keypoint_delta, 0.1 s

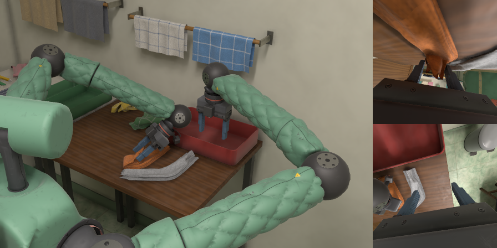R 103 732 1277, 0 100 0, 83 0 -56, 80. L -165 866 1339, -73 64 -24, 31 0 -95, 50. Camera 903, 1 48 88, 100 -2 0

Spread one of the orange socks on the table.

R500500500 L503495501501501500501501500
